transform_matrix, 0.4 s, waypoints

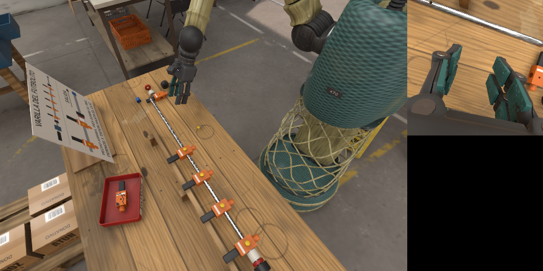R 643 -430 137, 40 -3 -92, -15 -99 -3, 50. Base. Camera 983 158 734, -38 -48 -79, -75 66 -4
matrix: 0.905 -0.151 0.398 0.643 -0.150 -0.988 -0.033 -0.430 0.398 -0.030 -0.917 0.137; gripper: 0.050
base: 0.000 0.000 0.000

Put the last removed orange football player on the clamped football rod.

matrix: 0.982 -0.182 0.042 0.604 -0.182 -0.983 -0.001 -0.588 0.041 -0.007 -0.999 0.116
